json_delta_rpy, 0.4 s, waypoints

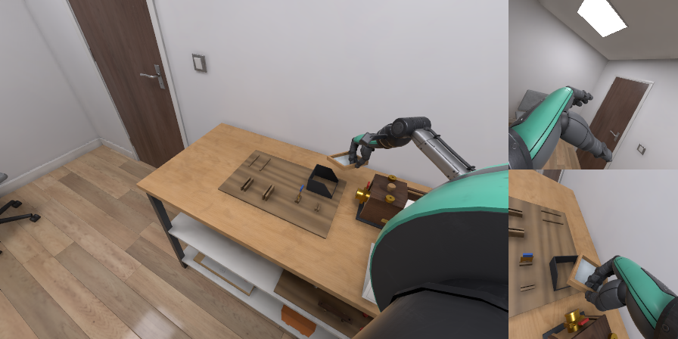R 392 -623 201, 0 -3 -100, 97 -25 1, 3, tips 15 37 124, 24 54 126, 7 55 126, -10 43 56, -22 41 51. L 380 459 682, 69 -71 -15, -69 -58 -44, 96, tips 15 12 123, 21 -106 124, 4 -106 125, -13 -107 122, -28 -104 102. Base. Head -30 41. Camera 76 -42 665, 65 -37 -66, -50 -87 0

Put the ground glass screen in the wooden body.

{"right": {"position": {"x": 0.1, "y": 0.0, "z": 0.2}, "rotation": {"roll": 0.0, "pitch": -0.1, "yaw": 0.0}, "grip": 0.00, "thumb": {"thumb_x": 2.8, "thumb_y": 13.9, "thumb_z": -4.4}, "index": {"index_x": -2.0, "index_y": -8.0, "index_z": -3.1}, "middle": {"middle_x": -1.0, "middle_y": -8.0, "middle_z": -4.0}, "ring": {"ring_x": -0.3, "ring_y": -0.6, "ring_z": 0.1}, "little": {"little_x": 0.4, "little_y": 0.0, "little_z": 0.0}}, "left": {"position": {"x": 0.1, "y": 0.6, "z": -0.3}, "rotation": {"roll": 0.0, "pitch": 0.0, "yaw": 0.1}}, "base": {"forward": -45.0, "left": -53.7, "turn_left": -0.1}, "head": {"pan": 0.1, "tilt": -0.1}}
